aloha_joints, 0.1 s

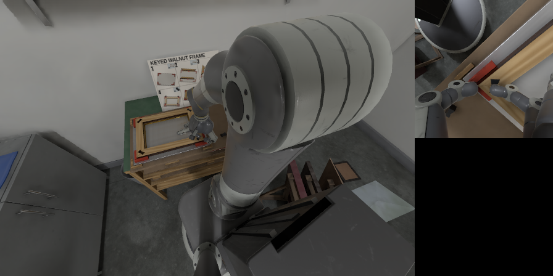R joints 18 -5 8 140 -12 51 -58, 381 -54 52, 1 0 -100, 84 55 1, 20, tips 0 -23 158, 30 124 158, 0 21 157, -30 120 161. Torso joints 624. Base. Head -29 56. Camera 17 122 663, 48 -28 -83, -49 -87 1
[0.313, -0.092, 0.131, 2.442, -0.209, 0.898, -1.017, 0.13, 0.000, -0.023, 0.158, 0.030, 0.124, 0.158, 0.000, 0.021, 0.157, -0.030, 0.120, 0.161, 0.624, 0.000, 0.000, 0.000, -0.511, 0.971]

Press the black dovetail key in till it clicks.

[0.308, -0.138, 0.130, 2.405, -0.247, 1.008, -1.040, 0.11, 0.000, -0.021, 0.156, 0.030, 0.119, 0.162, 0.000, 0.019, 0.159, -0.030, 0.118, 0.163, 0.623, 0.000, 0.000, 0.000, -0.510, 0.969]
